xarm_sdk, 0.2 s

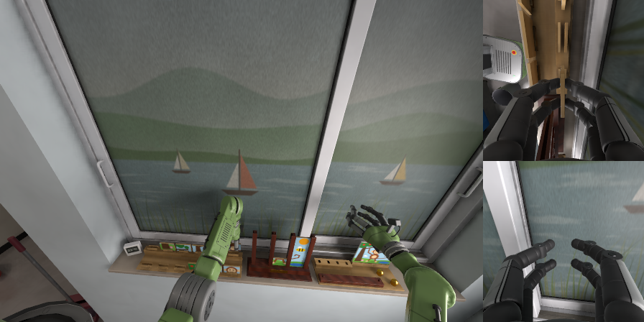R 701 -275 1263, 94 33 0, 33 -94 0, 25, tips 19 -21 146, 18 20 146, -18 20 146, -18 -20 147. L 601 207 1013, 4 1 -100, 98 20 4, 0, tips 19 6 146, 18 -10 146, -18 -9 146, -18 7 146. Base. Camera 123 25 1723, 86 25 -45, 28 -96 0
right.set_servo_cartesian([701.2, -274.7, 1262.8, 148.2, -89.9, 51.1])
right.set_gripper_position(167)
right.move_thumb(18.6, -20.6, 146.1)
right.move_index(18.4, 20.1, 146.1)
right.move_middle(-18.4, 19.9, 146.2)
right.move_ring(-18.4, -20.2, 146.5)
left.set_servo_cartesian([601.0, 206.7, 1013.1, 177.7, 0.1, 101.7])
left.set_gripper_position(0)
left.move_thumb(18.5, 6.1, 145.7)
left.move_index(18.4, -9.7, 145.8)
left.move_middle(-18.4, -8.8, 146.0)
left.move_ring(-18.4, 7.1, 145.7)
base.move(0.0, 0.0, 0.0)

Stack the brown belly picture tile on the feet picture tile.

right.set_servo_cartesian([701.2, -274.7, 1262.7, 83.3, -89.9, 116.0])
right.set_gripper_position(165)
right.move_thumb(18.6, -20.7, 146.1)
right.move_index(18.4, 20.2, 146.1)
right.move_middle(-18.4, 20.0, 146.2)
right.move_ring(-18.4, -20.3, 146.5)
left.set_servo_cartesian([597.2, 205.9, 1057.3, 177.9, 0.1, 101.7])
left.move_thumb(18.5, -13.9, 134.1)
left.move_index(18.4, 19.4, 128.2)
left.move_middle(-18.4, 22.0, 127.6)
left.move_ring(-18.4, -21.4, 128.3)
base.move(-0.1, 0.0, 0.0)
